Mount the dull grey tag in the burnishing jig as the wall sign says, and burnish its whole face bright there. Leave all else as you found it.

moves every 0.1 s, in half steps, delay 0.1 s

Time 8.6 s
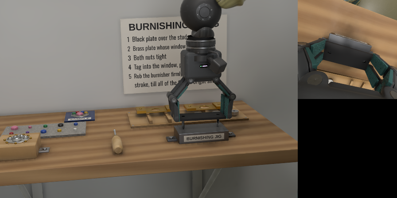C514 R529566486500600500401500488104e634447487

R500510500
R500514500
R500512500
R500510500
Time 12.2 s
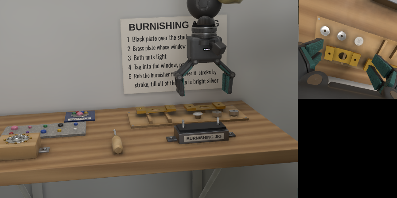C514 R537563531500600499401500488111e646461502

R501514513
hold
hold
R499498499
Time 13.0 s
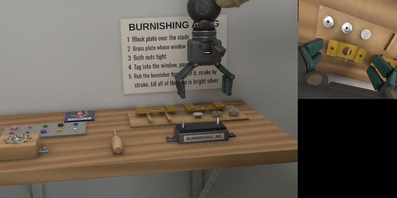C514 R537566535500600500401500487111e645462504

R500528500
R501524501
R500518500
R499510499
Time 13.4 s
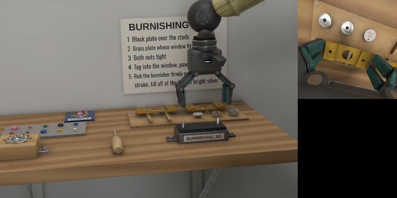C514 R538573535500600500401500487111e643464506

hold
hold
R500498500500500500483
hold
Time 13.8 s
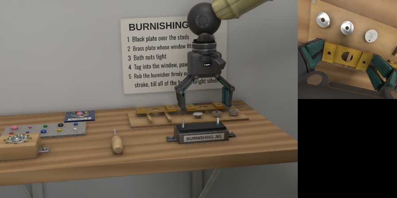C514 R537574535500600500401500487111e643464507

hold
hold
hold
R499484499
R499464499
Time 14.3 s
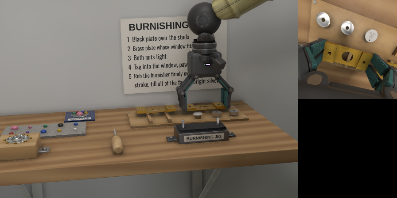C514 R538574535500600500401500487104e643464507

R499454493
R499456484e514490486
R495468472e510490487
R493482456
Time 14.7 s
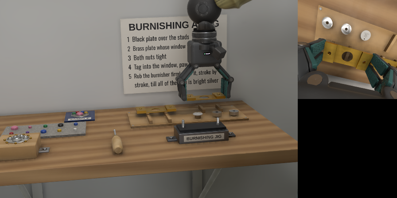C514 R537566534500600500401500487104e645462504

R488492433
R485494416
R484496407e488474473
R484496401e486474472
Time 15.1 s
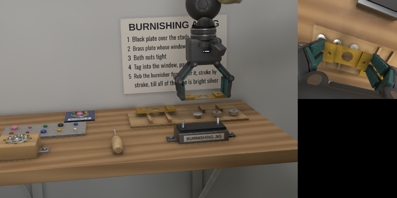C514 R535563520500600500401501487104e644457499

R483498399499502501500e481472469
R483496399e478472469
R484498409e476476470
R487504421e476482476
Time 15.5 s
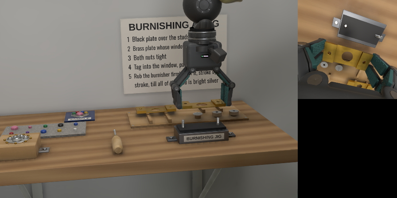C514 R531563499500600501401500488104e639450491

R491510445
R493514467
R497512486
R499504496
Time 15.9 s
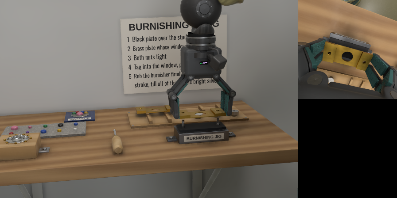C514 R529565486500600500401500488104e634447487

hold
hold
hold
hold
R501500501
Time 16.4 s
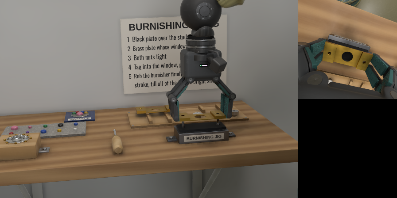C514 R529566485500600500401500488104e634447487

R500502503
R499506501
R499508499
R500508497
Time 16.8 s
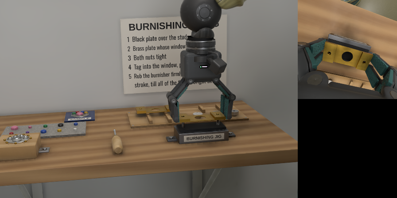C514 R529566486500600500401500488104e634447487

R500512497
R500512500
R500508500
R500508500
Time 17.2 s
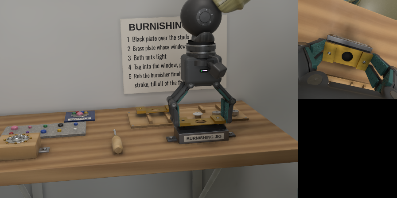C514 R529569486500600500401500488104e632447488

R500508500
R499508501
R500506500
R500502500
